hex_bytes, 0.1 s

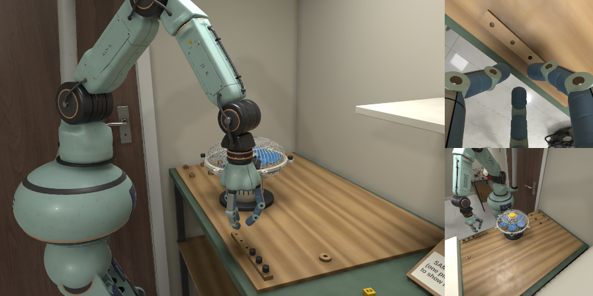R 30 403 804, -1 100 1, 51 2 -86, 23, tips 0 -20 147, 17 9 147, -17 10 146. Base. Camera 494, -1 27 96, 100 3 0

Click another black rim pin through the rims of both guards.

8078A98A57FF80186FD73800800800800800800800800800800800800
